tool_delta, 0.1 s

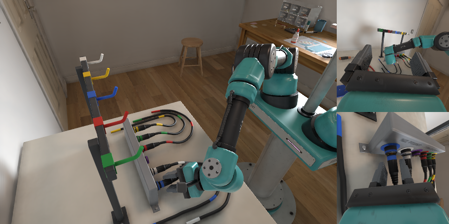R 9 606 351, -84 50 20, -28 -71 65, 32. L 464 326 239, -95 -28 15, 16 0 99, 94. Camera 665, 0 65 76, 100 -1 0

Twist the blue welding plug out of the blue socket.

R500501501506499505500 L500500500
